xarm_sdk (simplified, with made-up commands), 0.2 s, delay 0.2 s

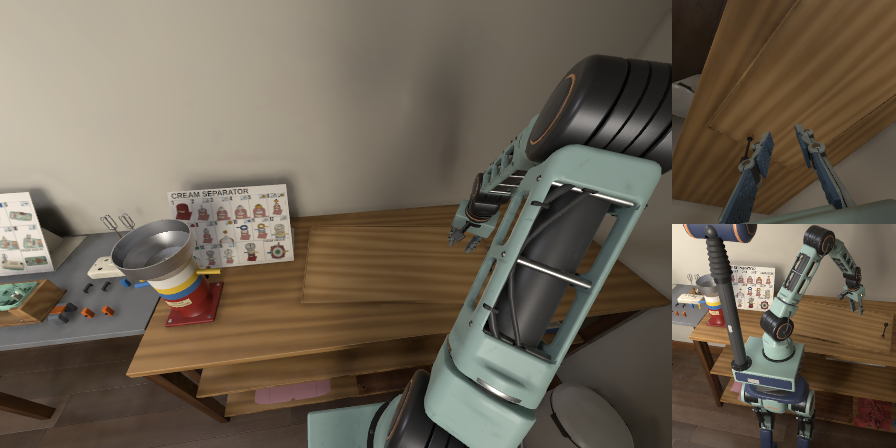R 496 -331 189, 26 -21 -94, 63 77 0, 40. Base. Camera 3 127 761, 74 -8 -67, -11 -99 0
arm.set_servo_cartesian([495.9, -331.5, 188.6, -180.0, 19.4, 140.7])
arm.set_gripper_position(245)
base.move(0.0, 0.0, 0.0)

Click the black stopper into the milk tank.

arm.set_servo_cartesian([497.3, -432.2, 165.9, -179.8, 19.8, 136.1])
base.move(0.0, 0.1, 0.0)
